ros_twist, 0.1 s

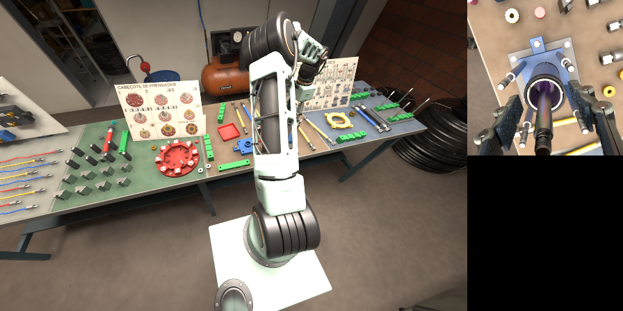R 505 -318 173, -1 1 -100, 100 -1 -1, 66. Base. Camera -9 116 701, 56 -15 -82, -26 -97 0

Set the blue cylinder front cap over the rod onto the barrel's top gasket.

twist: {linear: {x: 0.003, y: 0.000, z: 0.210}, angular: {x: 0.00, y: 0.00, z: 0.00}}
gripper: {position: 0.066}
cmd_vel: {linear: {x: 0.000, y: 0.000}, angular: {z: 0.00}}
